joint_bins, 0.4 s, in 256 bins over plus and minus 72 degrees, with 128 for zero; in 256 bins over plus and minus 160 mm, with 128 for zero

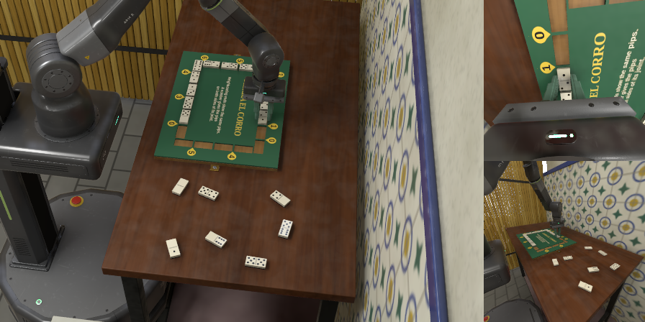R joints -27 58 84 0 38 116, 556 180 31, 0 0 -100, -100 -1 0, 23. Torso joints 480. Base. Camera 659 -1175 1373, -8 66 -75, 99 13 1

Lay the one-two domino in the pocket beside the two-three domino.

128 128 128 128 128 128 89 128 128 128 128
